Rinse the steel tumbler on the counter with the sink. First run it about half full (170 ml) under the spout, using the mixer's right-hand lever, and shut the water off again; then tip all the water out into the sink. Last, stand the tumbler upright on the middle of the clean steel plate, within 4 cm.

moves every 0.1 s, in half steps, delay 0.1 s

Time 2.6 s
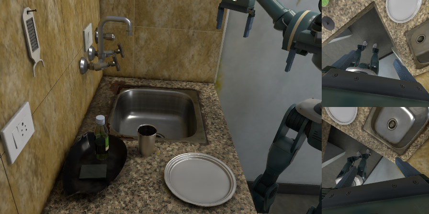C531 R573569512500600500430500571110e599532579 L618581446500600501430500571110e672538394

hold
R498500501
R488504501497504503500
R470510504493510506500
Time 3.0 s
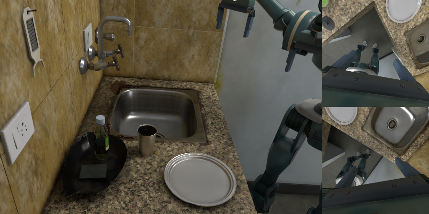C531 R573569512499600500430499571110e599533580 L618581446500600501430500571110e672538394

R451518510490516509500
R432528511486522510500
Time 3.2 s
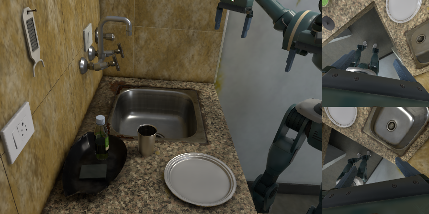C531 R569570513497600497433500574110e598536581 L618581446500600501430500571110e672538394

R420538510483528513500e478568517
R409548507482530516500e470582513
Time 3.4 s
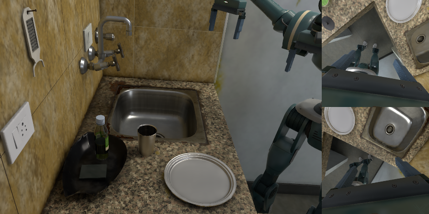C531 R563572513494600493438501578110e597539582 L618581446500600501430500571110e672538394

R398558500482532518500e466586504
R393568489485532519500e460592493
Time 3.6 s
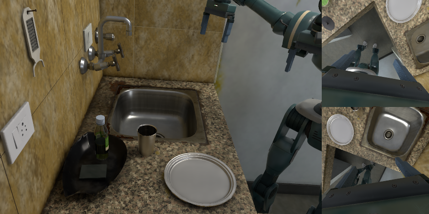C531 R551579514486598486449505586110e592552584 L618581446500600501430500571110e672538394

R393574474485530521500e452598478
R396574455486528523500
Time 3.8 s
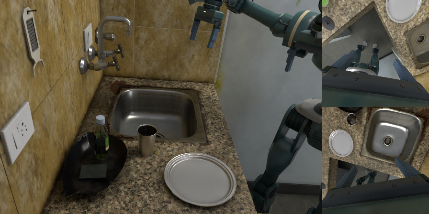C531 R540586513478596483459507591110e588562582 L618581446500600501430500571110e672538394

R400570435488524524500e448586448
R411562415491518527500e447572432
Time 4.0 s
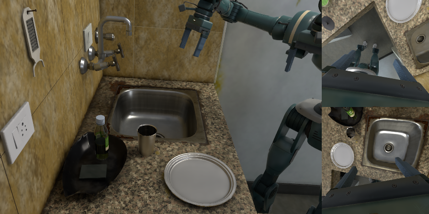C531 R529593507468593480467509594110e582571576 L618581446500600501430500571110e672538394

R420546396494512531500e451564423
R434526386495506535500e456548417
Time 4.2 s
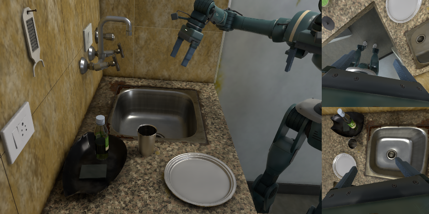C531 R520599498458589480472508596110e577578568 L618581446500600501430500571110e672538394

R449508381496502537500e462534417
R462492380496498537500e466520416
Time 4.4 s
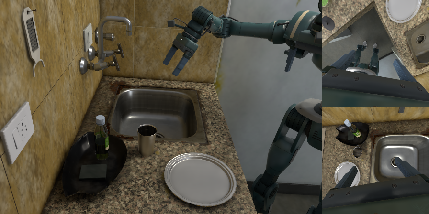C531 R515601489450584480473507596110e574580563 L618581446500600501430500571110e672538394

R474482387497496534500e472508423
R484474399497494532500e478500431
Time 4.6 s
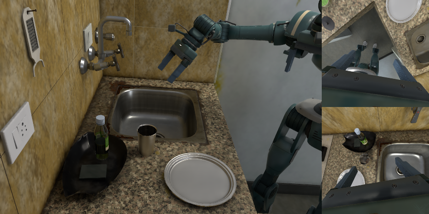C531 R510600473438575478471504596110e569583550 L618581446500600501430500571110e672538394

R491472417498494528500e485502442
R498476440498496521500e491500461
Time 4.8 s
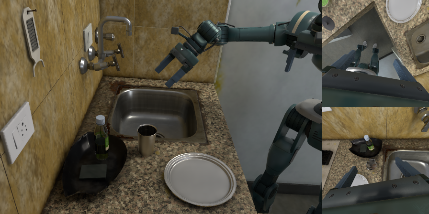C531 R509598465432569477469502595110e568583547 L618581446500600501430500571110e672538395

R500486465498498513500e495500476
R499492484e498498492
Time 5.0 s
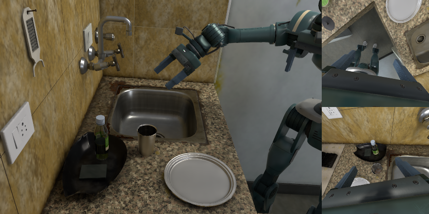C531 R508595459427564475468500595110e567583542 L618581446500600501430500571110e672538394

hold
hold
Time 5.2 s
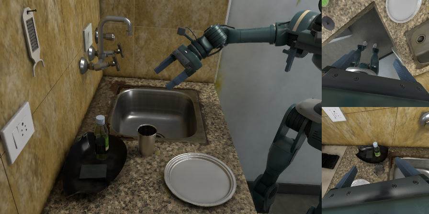C531 R508594456425561474468500595110e567582540 L618582446500600501430500571110e672539394

hold
hold
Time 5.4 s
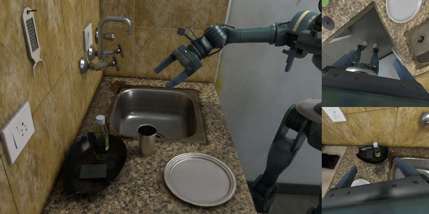C531 R508594456425562474468500595110e567582541 L618581446500600501430500571110e672538394

R500506500 L500504500
R500516500e501516502 L500516500e500514500
R500528500e500530500 L500528500e500528500
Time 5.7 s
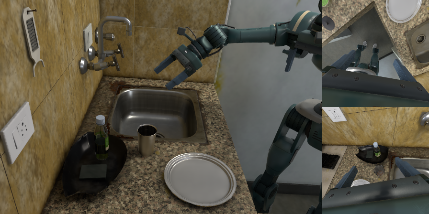C531 R508595456425562474468500595110e567583541 L618582446500600501430500571110e672539394

R500540500e500542500 L500540500e500540500
R500548500e501544502 L500548500e499546498
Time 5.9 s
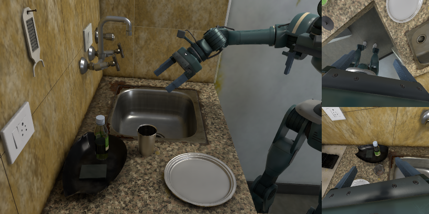C531 R508599456425562474468500595110e567588541 L618586446500600501430500571110e672544394

R500554500e501546504 L500554500e499550498
R500552500e501546502 L500552500e499548498
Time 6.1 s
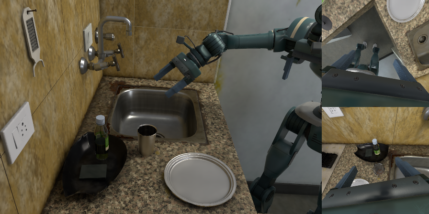C531 R508603456426562474468500595110e567590541 L618590446500600501430500571110e672546394

R500546500e500546500 L500546500e500544500
R500542500e500544500 L499542498e500542500
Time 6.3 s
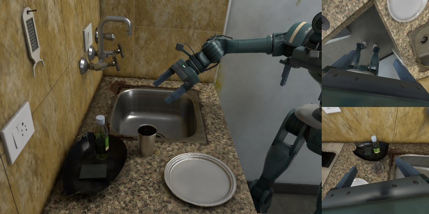C531 R508610457425562475468500595110e567597541 L618597446500600501430500571110e672554394

R500538500e500542500 L499538498e500540500
R500540500e500540500 L500540500e500542500
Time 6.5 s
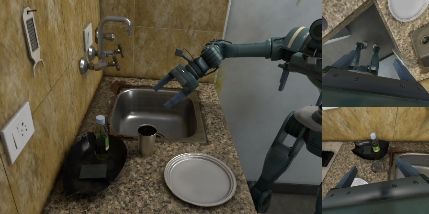C531 R508613457425562475468500595110e567600541 L618600446500600501430500571110e672556394

R500542500e500542500 L500542500e500542500
R500542500e500542500 L500544500e500542500
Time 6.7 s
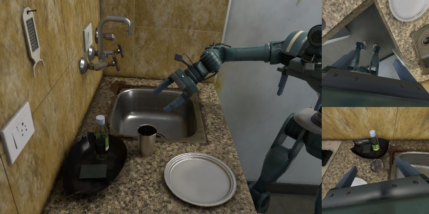C531 R508618457425562475468500595110e567606541 L618605446500600501430500571110e672562394

R499542498e500542500 L500542500e500542500
R500540500e500542500 L500540500e500542500
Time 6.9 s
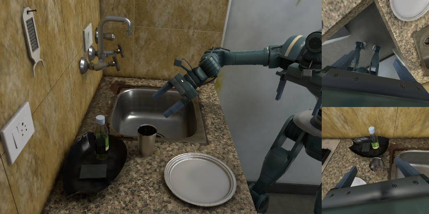C531 R508623457425562474468500595110e567611541 L618610446500600501430500571110e672567394

R500540500e500542500 L500540500e500540500
R500540500e500540500 L500540500e500540500
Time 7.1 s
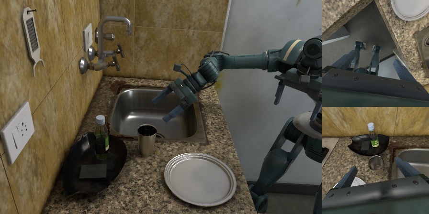C531 R508626456425562474468500595110e567613541 L618613446500600501430500571110e672569394

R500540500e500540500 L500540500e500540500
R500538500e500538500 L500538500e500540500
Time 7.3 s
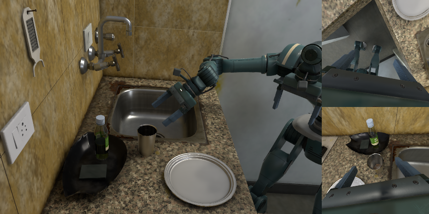C531 R508631456425562474468500595110e567619541 L618618446500600501430500571110e672575394

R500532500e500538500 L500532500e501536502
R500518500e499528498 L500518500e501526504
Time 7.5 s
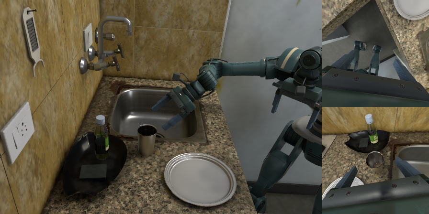C531 R508634456425562474468500595110e567621541 L618621446500600501430500571110e672578394

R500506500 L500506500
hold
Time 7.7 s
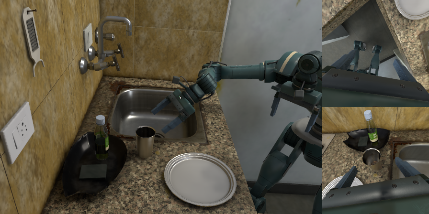C531 R508637456426562474468500595110e567625541 L618624446500600501430500571110e672581394

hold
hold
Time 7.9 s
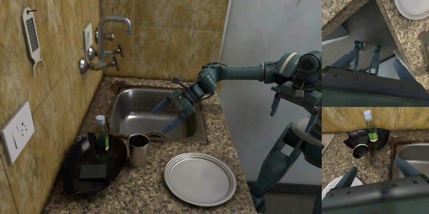C531 R508636456425562474468500595110e567625541 L618624446500600501430500571110e672581394

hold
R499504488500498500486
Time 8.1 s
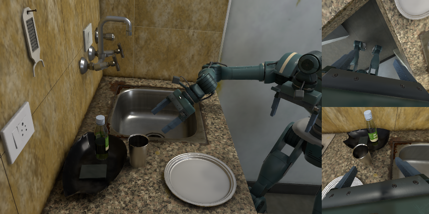C531 R508637456425562474468500595110e567625541 L618624446500600501430500571110e672581394

R494508471500494500500
R486518450500492500500
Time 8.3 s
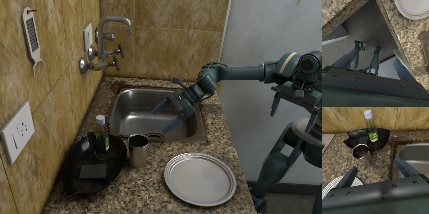C531 R508637455426562474467500594099e566625538 L618624446500600501430500571110e672581394

R476526436500492500500
R465538435500492500500
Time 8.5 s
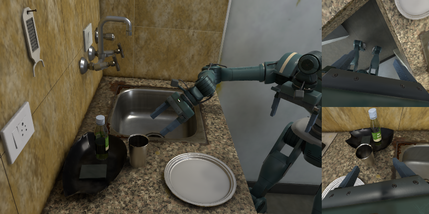C531 R506639449427562472464500593096e566626533 L618624446500600501430500571110e672581394

R454544447500494500500
R448546463
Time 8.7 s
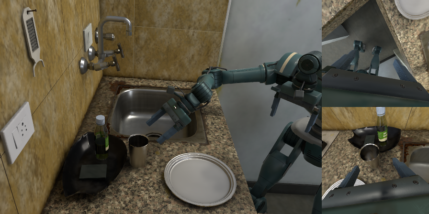C531 R502643442428562470461500592096e566628527 L618624446500600501430500571110e672581394

R449544475
R455538482
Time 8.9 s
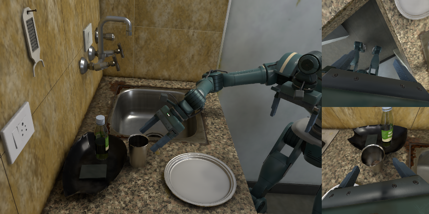C531 R497647439428562469461500592096e566628524 L618624446500600501430500571110e672581394

R465530487
R477520492
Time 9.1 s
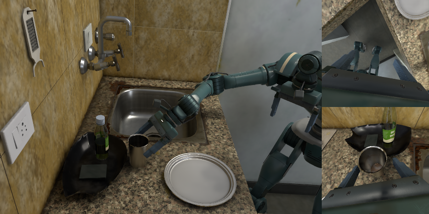C531 R492651437428562469461500592096e567629520 L618624446500600501430500571110e672581394

R486512494
R493506498
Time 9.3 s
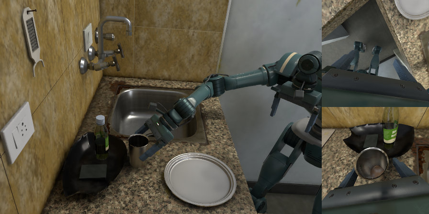C531 R489653436428562469461500592096e567630517 L618624446500600501430500571110e672581394

hold
hold
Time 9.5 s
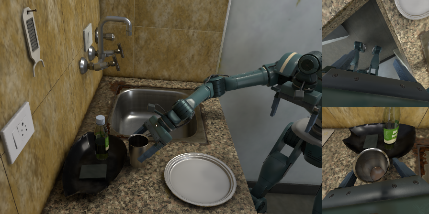C531 R489654436428562469461500592096e567630517 L618624446500600501430500571110e672581394

R500500500500500500460
R500500500500500500460
